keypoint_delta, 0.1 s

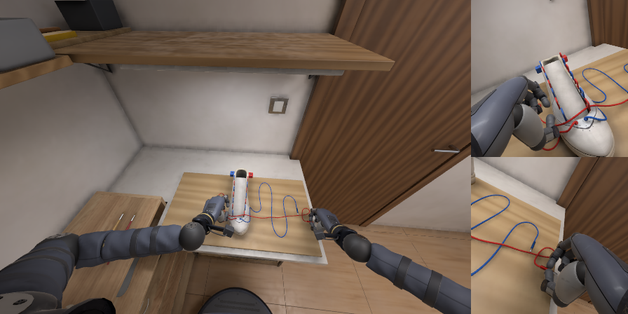R 323 673 287, -19 96 22, 16 -19 97, 0, tips 18 37 107, 19 53 108, 7 44 67, -10 42 59, -22 40 54. L -31 608 308, 37 89 26, -6 30 -95, 5, tips 17 -33 106, 18 -62 108, 7 -43 74, -10 -40 66, -21 -39 60. Base. Camera 1560, 0 70 71, 100 0 0

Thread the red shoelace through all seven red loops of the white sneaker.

R492505510508504471509507481t500504498i501497498m500500500r500500500l501500500 L500500500500501496501498504t500500500i500500500m500500500r500500499l500500500 B500500500
